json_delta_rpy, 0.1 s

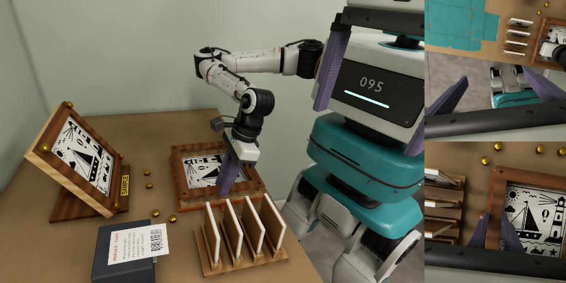R 396 -160 918, 22 -10 -97, -30 -95 3, 27. L 358 105 1237, 0 0 -100, 0 -100 0, 128. Base. Camera 708 259 1391, -46 -71 -53, -85 52 5

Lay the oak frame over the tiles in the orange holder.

{"right": {"position": {"x": 0.3, "y": 0.0, "z": -1.6}, "grip": 0.00}}
